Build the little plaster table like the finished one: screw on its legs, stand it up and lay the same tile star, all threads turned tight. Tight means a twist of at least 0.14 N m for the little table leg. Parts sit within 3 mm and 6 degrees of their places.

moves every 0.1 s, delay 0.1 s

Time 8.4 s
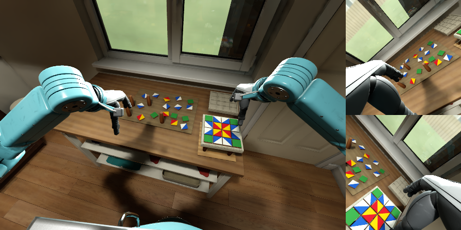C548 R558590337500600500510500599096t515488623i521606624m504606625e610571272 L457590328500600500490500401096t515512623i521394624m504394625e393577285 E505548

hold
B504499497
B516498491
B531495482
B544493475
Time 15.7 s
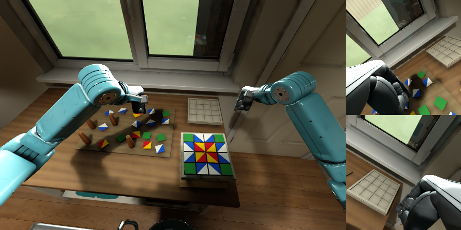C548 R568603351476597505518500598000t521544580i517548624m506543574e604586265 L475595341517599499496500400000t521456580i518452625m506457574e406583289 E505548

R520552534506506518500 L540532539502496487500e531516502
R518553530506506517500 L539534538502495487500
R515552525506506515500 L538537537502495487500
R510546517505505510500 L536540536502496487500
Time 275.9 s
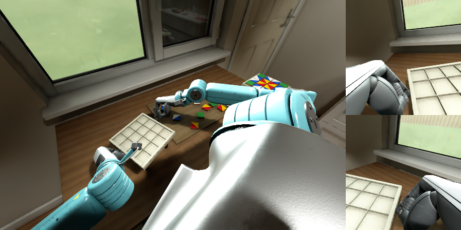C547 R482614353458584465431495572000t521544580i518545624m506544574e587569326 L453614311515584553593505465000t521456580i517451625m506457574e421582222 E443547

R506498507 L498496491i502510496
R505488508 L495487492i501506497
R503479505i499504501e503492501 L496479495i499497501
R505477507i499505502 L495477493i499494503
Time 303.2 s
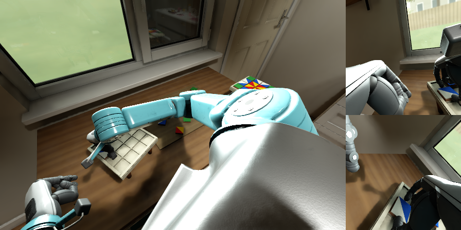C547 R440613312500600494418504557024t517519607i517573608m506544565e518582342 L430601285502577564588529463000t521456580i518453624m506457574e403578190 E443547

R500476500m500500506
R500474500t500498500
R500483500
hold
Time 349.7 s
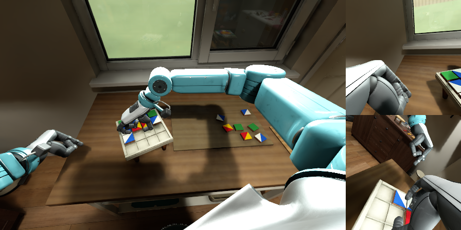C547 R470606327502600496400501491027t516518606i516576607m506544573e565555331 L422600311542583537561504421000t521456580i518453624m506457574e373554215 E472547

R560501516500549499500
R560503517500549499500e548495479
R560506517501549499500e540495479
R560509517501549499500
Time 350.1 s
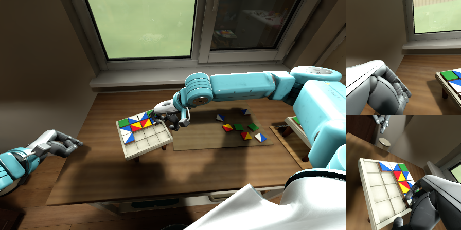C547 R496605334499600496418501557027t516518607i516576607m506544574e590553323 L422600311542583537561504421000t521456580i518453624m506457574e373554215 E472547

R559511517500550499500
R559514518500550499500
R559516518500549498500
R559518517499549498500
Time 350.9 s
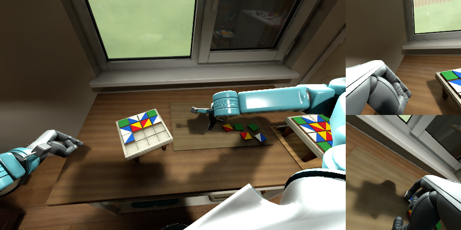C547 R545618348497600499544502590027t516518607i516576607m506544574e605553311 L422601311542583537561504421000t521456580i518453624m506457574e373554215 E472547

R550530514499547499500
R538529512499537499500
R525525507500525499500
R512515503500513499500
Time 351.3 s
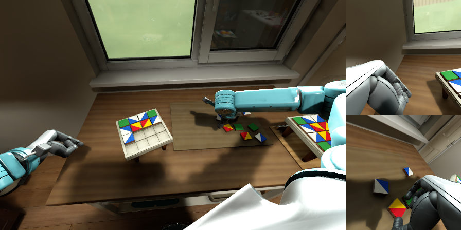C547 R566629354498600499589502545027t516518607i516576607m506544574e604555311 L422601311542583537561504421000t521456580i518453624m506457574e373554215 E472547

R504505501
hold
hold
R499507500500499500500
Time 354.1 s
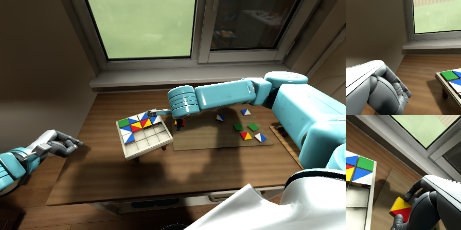C547 R504605338500600499514501599020t517522607i517570608m506545563e573559328 L422601311542583536561504421000t521456580i518453624m506457574e373554215 E472547

R441498484499474501500e461500505
R443503485499475501500e463501503
R446506486500476501500e466502500
R459511489500481501500e475504498
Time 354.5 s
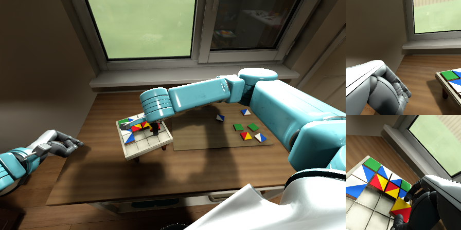C547 R480605332501600498476502597020t517522607i517570608m506545563e555558331 L422601311542583536561504421000t521456580i518453624m506457574e373554215 E472547

R473512493500487501500
R487510497
hold
hold
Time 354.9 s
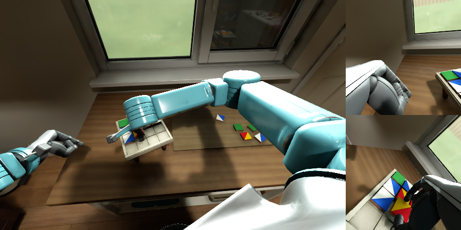C547 R467609328501600499456502590020t517522607i517570608m506545563e547560330 L422601311542583537561504421000t521456580i518453624m506457574e373554215 E472547

hold
R502501501498499506500
R503503501497499510500
R504505501498499508500
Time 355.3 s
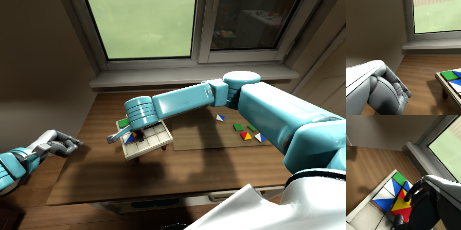C547 R467609329498600498456501590020t517522607i517570608m506545563e549561330 L422601311542583537561504421000t521456580i518453624m506457574e374554215 E472547

R501506500
R500506500
R500505500t499504499i501494498
Rt500501499i501498499
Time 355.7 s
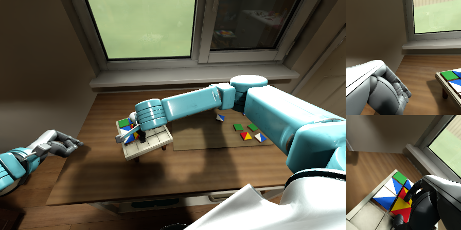C547 R467611329491599496455500589020t517522607i517570608m506545563e554563330 L422601311542583537561504421000t521456580i518453624m506457574e374554215 E472547

R500501500t500499500i500501500
Rt500498500i500502500
Rt500497500i499502500
Rt500499500i499503500m500499504
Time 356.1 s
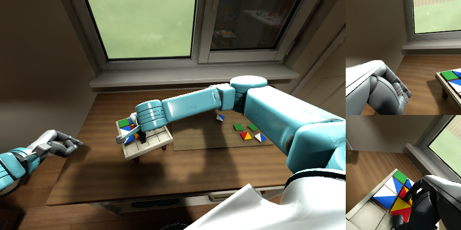C547 R467612329491600496455500589022t517521607i517571608m506545563e554563329 L422601311542583537561504421000t521456580i518453624m506457574e373554215 E472547

R500499500m500498507
R500493500m500499507
R500488500m500500505
R500491500m500500503
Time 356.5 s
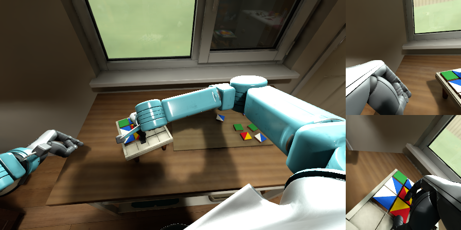C547 R467611329491600496455500589023t517520607i516573608m506543570e553563330 L422601311542583537561504421000t521456580i518453624m506457574e373554215 E472547

R500496500m500500503
hold
hold
hold
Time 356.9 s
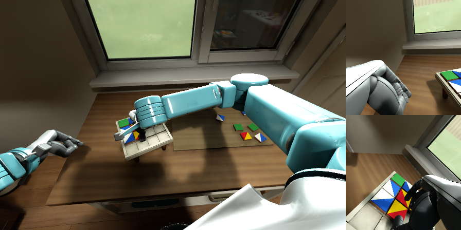C547 R467609329491600496455500589023t517520607i516574608m506543574e553562330 L422601311542583537561504421000t521456580i518453624m506457574e373554215 E472547

Re500507498
Re500523492
Re500537486
Re498541481
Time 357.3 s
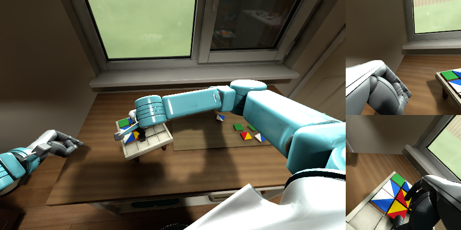C547 R467608329491600496455500589023t517520607i516574608m506543574e554566329 L422601311542583537561504421000t521456580i518453624m506457574e373554215 E472547

Re495541478
R499500500e493539475
Re491538473
Re488536471
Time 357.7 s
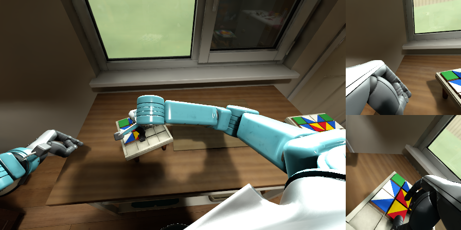C547 R467608329491599496455500589023t517520607i516574608m506543574e552583320 L422601311542583537561504421000t521456580i518453624m506457574e373554215 E472547

Re486534468
Re484531466
Re481527464
Re480523464
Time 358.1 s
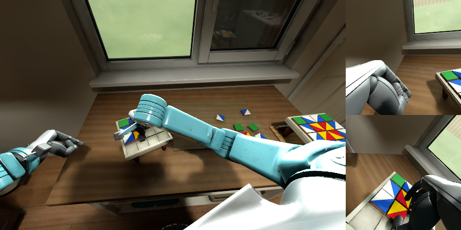C547 R467608329491599495455500589023t517520607i516574608m506543574e546597307 L422601311542583537561504421000t521456580i518453624m506457574e373554215 E472547

R500501500e486514476
Re494505490
hold
R500499500500500500500
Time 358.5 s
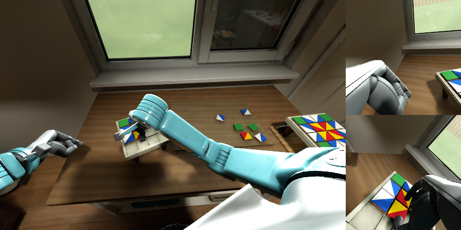C547 R467609329491600496455500589023t517520607i516574608m506543574e541603297 L422601311542583537561504421000t521456580i518453624m506457574e373554215 E472547

hold
R501500500t499499499i500501499
R513499502500496500500t499498499i500502499e518497510
R530497504500491499500e537495516
R547496506500486499500t500499500e553495512
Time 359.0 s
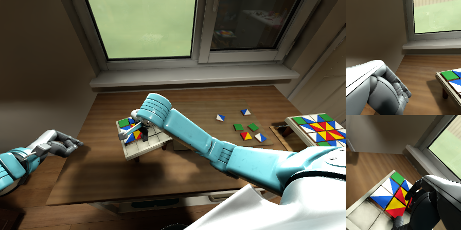C547 R471608329492600495452500588025t516519606i516575607m506543574e543603298 L422601311542583537561504421000t521456580i518453624m506457574e374554215 E472547

R557497506500483499500e564495504
R563500507501481499500
R565503508501481498500
R565506508500481498500
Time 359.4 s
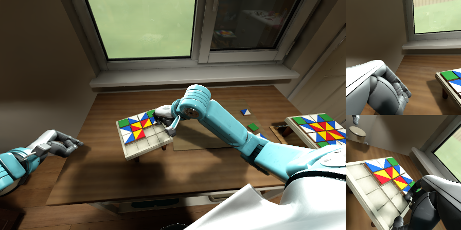C547 R495608332494600495432500573026t516518606i516576607m506543574e569600300 L422601311542583537561504421000t521456580i518453624m506457574e373554215 E472547

R564508507500480499500
R563509507501480499500e564471474
R563510507501481499500e553471471
R563512507501481499500e542474471
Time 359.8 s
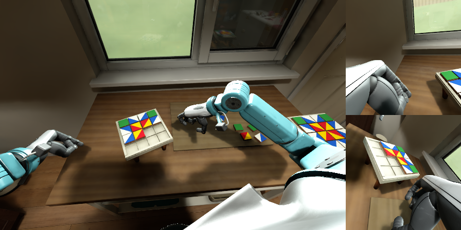C547 R522611335498600495414500551026t516518606i516576607m506543574e599590292 L422601311542583537561504421000t521456580i518453624m506457574e373554215 E472547

R563513507501481498500e531480473
R563515507501481498500e520487476
R563516507501480499500e513491481
R563519507501480499500e509494487
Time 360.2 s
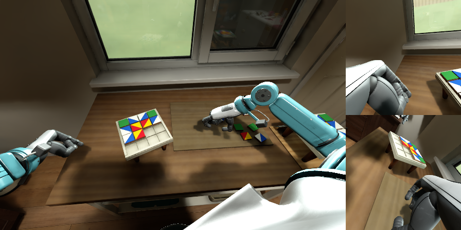C547 R549617337500600497403501526026t516518606i516576607m506543574e613581280 L422601311542583537561504421000t521456580i518453624m506457574e373554215 E472547

R562521506501480499500
R560523506501480498500
R558525506501481498500
R547525504501485499500
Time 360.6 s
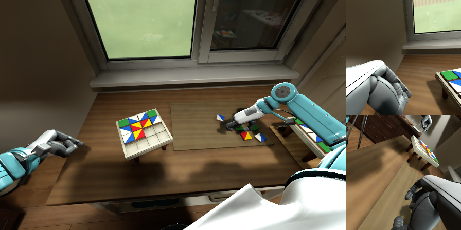C547 R574625340501600500400501498026t516518606i516576607m506543574e616578276 L422601311542583537561504421000t521456580i518453624m506457574e373554215 E472547

R532524502500489499500
R517516501500493499500
R506507500
hold
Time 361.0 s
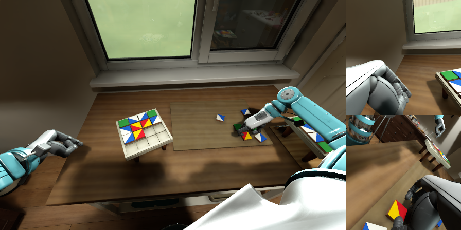C547 R587633341501600501401501484026t516518606i516576607m506543574e615577279 L422601311542583537561504421000t521456580i518453624m506457574e373554215 E472547

hold
R500505500
R500509500500500499500
R500510500
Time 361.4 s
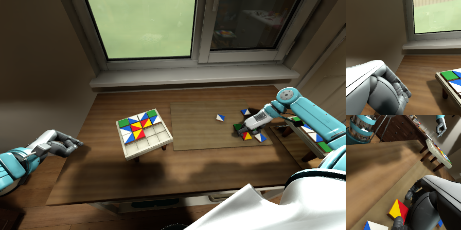C547 R587634341502600500401502484026t516518606i516576607m506543574e615578280 L422601311542583537561504421000t521456580i518453624m506457574e373554215 E472547

R500508500t500502500i500498500
Rt500504500i500495500
Rt501504500
Rt501503500i501495500
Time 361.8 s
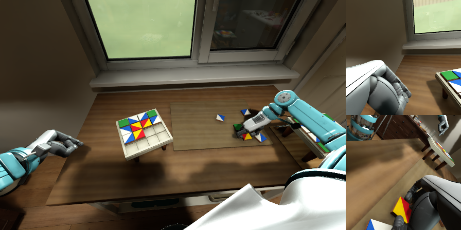C547 R587637341502600500401502484022t516521606i517572607m506543574e614579280 L422601311542583537561504421000t521456580i518453624m506457574e373554215 E472547

Ri501495500
Rt499498500i500499500
Rt499501499i500498499m500500499
Rt500502499m500500497
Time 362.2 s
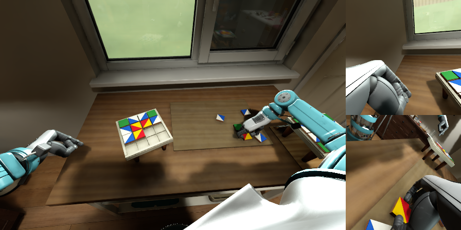C547 R587637341502600501401502484021t516520606i517570608m506543574e615579280 L422601311542583537561504421000t521456580i518453624m506457574e373554215 E472547

R499498500500501500500
R493487499499503500500t501504499i501496499m500500497
R484475499500506500500t500504499i501495499m500500497
R468468497500512500500t500505499i501494499m500500497
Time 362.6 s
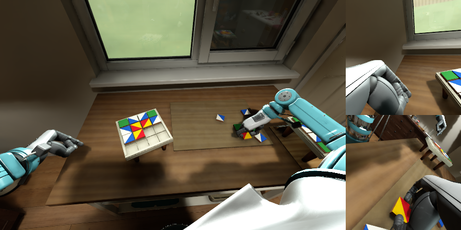C547 R584633341502600500401502487020t517522606i517570607m506543570e615578279 L422601311542583537561504421000t521456580i518453624m506457574e373554215 E472547

R454466496500517500500t500506498i501493498m500500497
R446468495500520500500m500500497
R444471495500521500500m500500497
R442475495499521501500
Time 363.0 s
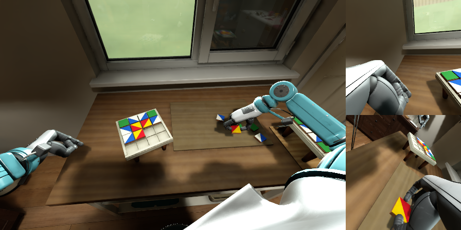C547 R565620340503600500401503511020t517522607i517570608m506543566e616579276 L422601311542583537561504421000t521456580i518453624m506457574e373554215 E472547

R440477495500520501500m500501498
R439480495500520501500
R439482495500521501500
R438484496500521501500e474508538
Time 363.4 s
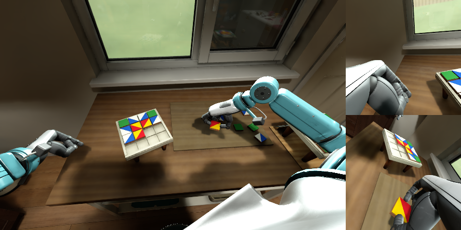C547 R540611338503600499408503539020t517522607i517570608m506544564e614578282 L422601311542583537561504421000t521456580i518453624m506457574e373554215 E472547

R437486496500521501500e458521540
R436489496500521501500e442531538
R436492495500521501500e431532533
R436494495500520501500e423529527
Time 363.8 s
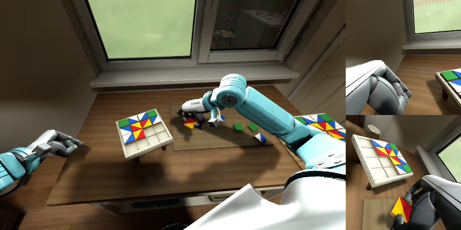C547 R514605336502600498424503565020t517522607i517570608m506544564e598585299 L422601311542583536561504421000t521456580i518453624m506457574e373554215 E472547

R437497495501520500500
R438502495501520500500
R442506495501519500500
R455510496500515500500
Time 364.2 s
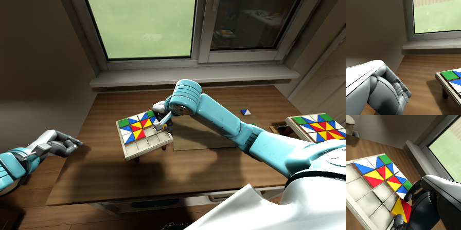C547 R488605334501600498446503584020t517522607i517570608m506544564e565595308 L422601311542583536561504421000t521456580i518453624m506457574e374554215 E472547

R470513497500510500500
R485509499
R495503499501501501500
hold
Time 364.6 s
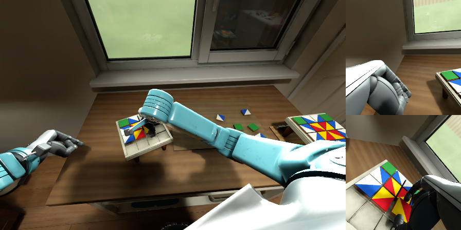C547 R476609333501600497457503590020t517522607i517570608m506544564e549597307 L422600311542583537561504421000t521456580i518453624m506457574e373554215 E472547

R501501500
hold
R500501501499500503500
R500502501498500509500
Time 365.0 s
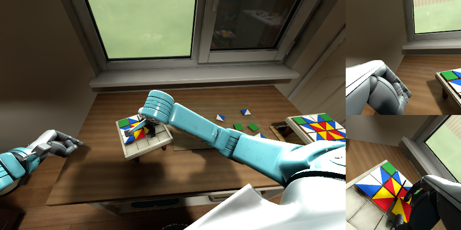C547 R476609333500600498457502590020t517522607i517570608m506544564e550597307 L422601311542583537561504421000t521456580i518453624m506457574e373554215 E472547

R501504501498500510500
R501505501
R500506500
R500506500
